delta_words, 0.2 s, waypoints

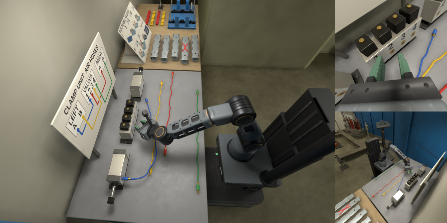R -156 815 469, -69 47 55, 63 1 78, 34. Base. Camera 924, -1 82 57, 100 2 0

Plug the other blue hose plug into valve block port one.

R right 3 down 1 away 56 cw 8 B500500500
